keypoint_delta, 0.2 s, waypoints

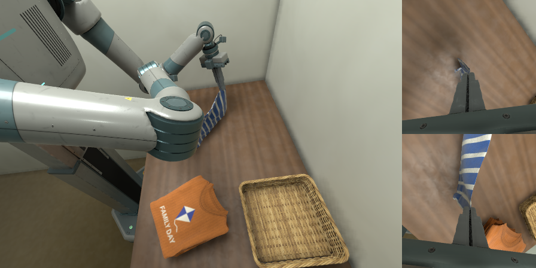R -151 575 476, 21 96 -16, 78 -27 -57, 2. L 35 574 730, 22 96 -16, 77 -27 -57, 2. Base. Camera 764, -10 79 61, 99 12 0

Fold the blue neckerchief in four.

R506511494500500501493503506 L507511495493503506500500501 B500500500
